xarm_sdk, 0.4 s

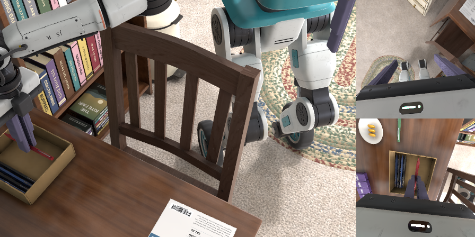R 340 -763 58, 3 -4 -100, -71 71 -5, 8. L 434 -77 273, 0 0 -100, 0 -100 0, 128. Camera 961 -578 802, -62 15 -77, 25 97 -1
right.set_servo_cartesian([339.8, -763.5, 58.2, -177.2, -0.4, -135.0])
right.set_gripper_position(52)
left.set_servo_cartesian([433.7, -76.7, 273.1, 180.0, 0.0, 0.1])
left.set_gripper_position(850)

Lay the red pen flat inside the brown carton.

right.set_servo_cartesian([339.4, -763.3, 27.3, -177.1, -0.5, -135.0])
right.set_gripper_position(2)
